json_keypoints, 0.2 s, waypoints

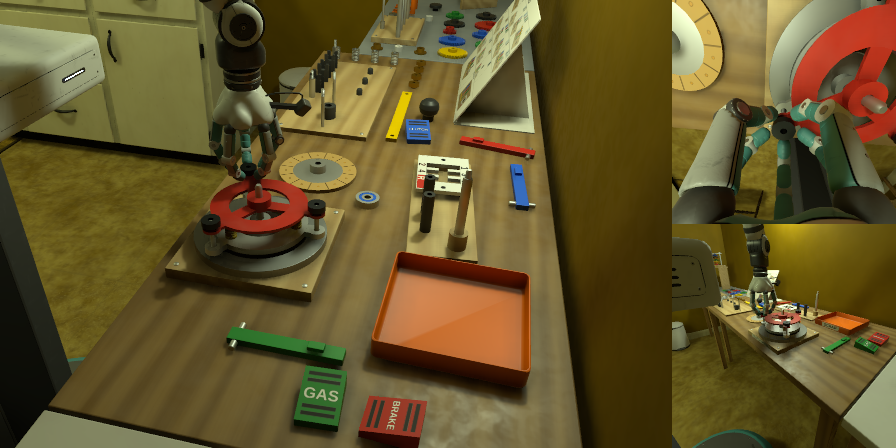R 405 229 105, 0 0 -100, -71 -70 0, 36, tips 0 -26 146, 25 -8 146, 15 21 146, -15 21 147, -25 -8 146. Camera 787 -616 613, -21 80 -56, 96 27 2
{"arm": {"points": [405.6, 229.6, 224.8, 425.1, 248.9, 104.7, 385.6, 209.7, 104.9], "thumb": [0.0, -25.7, 146.2], "index": [25.2, -8.1, 146.2], "middle": [14.9, 21.1, 146.5], "ring": [-15.2, 21.0, 146.7], "little": [-25.0, -8.1, 146.4]}}

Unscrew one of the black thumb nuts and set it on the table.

{"arm": {"points": [405.7, 229.7, 224.8, 422.0, 246.1, 104.7, 388.8, 212.5, 104.9], "thumb": [0.0, -21.7, 146.2], "index": [21.3, -7.1, 146.2], "middle": [12.9, 17.1, 146.4], "ring": [-12.4, 17.2, 146.0], "little": [-21.0, -7.1, 146.4]}}
